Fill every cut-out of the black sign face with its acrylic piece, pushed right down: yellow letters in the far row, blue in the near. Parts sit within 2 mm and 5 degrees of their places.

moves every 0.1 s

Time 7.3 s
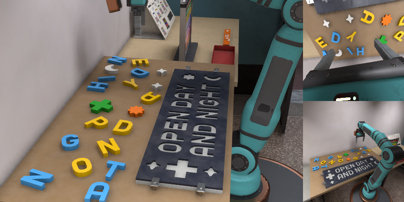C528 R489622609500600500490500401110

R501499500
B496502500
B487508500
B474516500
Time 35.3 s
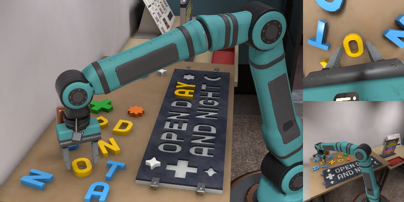C528 R451677482500600500407500463066

R500504501499501500460
R501501501499501500460
R501499501500500500460
R501499500500500500490
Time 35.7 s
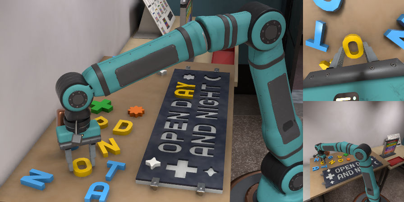C528 R451679482500600500407500464051

R501497500500500500490
R501489500500500500490
R502479501
R507469503500497500500
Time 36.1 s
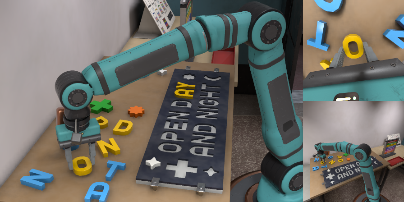C528 R451677482500600500407500463051

R515464506500493500500
R530468511500487500500
R544475515500480500500
R559484520500474500500
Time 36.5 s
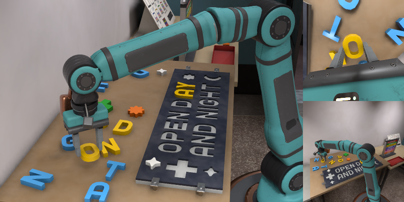C528 R458667484500600500412500452051

R569491523500469500500
R574496526500466500500
R577498526500465500500
R577501526500465499500
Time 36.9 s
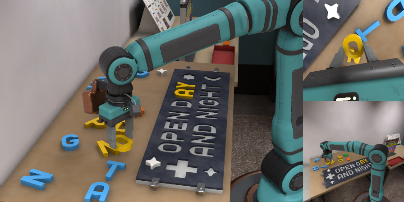C528 R481665492499600500435500424051

R576504526500465499500
R571509524500468499500
R563513522500471500500
R549513517500478500500
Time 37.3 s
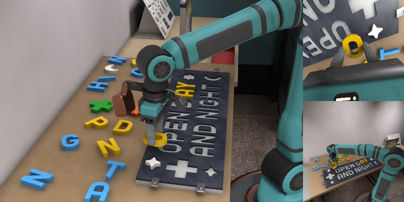C528 R504668500500600500468500405051

R534511512500485500500
R519507507500492499500
hold
hold
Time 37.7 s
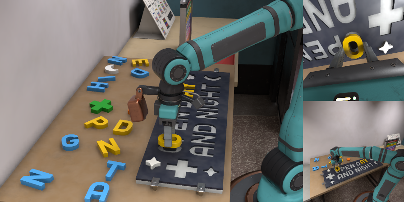C528 R513671503500600500481500402051

hold
hold
R501504500500499500500
R501509499
R501511499
